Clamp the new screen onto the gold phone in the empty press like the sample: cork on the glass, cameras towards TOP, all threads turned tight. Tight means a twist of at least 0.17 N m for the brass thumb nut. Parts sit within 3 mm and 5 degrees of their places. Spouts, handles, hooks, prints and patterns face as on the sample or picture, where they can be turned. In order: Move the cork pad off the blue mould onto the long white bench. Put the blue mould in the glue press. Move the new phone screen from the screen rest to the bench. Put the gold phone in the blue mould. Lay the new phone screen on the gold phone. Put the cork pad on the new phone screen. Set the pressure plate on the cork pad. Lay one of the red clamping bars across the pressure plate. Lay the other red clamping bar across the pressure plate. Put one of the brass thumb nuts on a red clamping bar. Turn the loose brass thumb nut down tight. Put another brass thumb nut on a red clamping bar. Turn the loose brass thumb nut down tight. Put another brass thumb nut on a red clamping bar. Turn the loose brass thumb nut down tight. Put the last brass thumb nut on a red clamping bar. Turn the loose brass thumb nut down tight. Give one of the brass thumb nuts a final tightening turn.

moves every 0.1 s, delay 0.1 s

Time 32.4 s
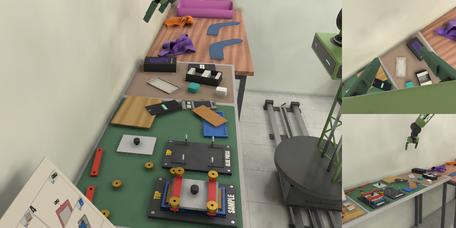C534 R479586552454583532548493587104e595458549

hold
B500498503
B500493510
B500486521
B500479532
B499473541
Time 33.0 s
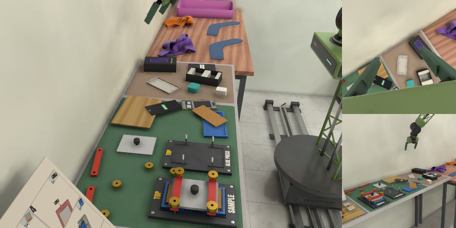C534 R481586544453583530543492590104e597458548

B498467550
B497461558
B495455565
B492451570
B488449574
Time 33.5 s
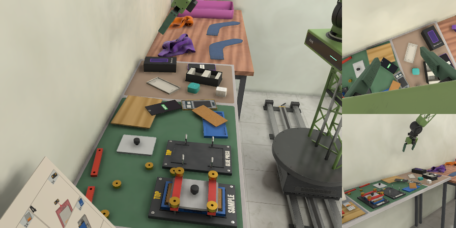C534 R494586517448583520524492597104e605458544

B484448577
B482447579
B479447580
B475450578
B473454575
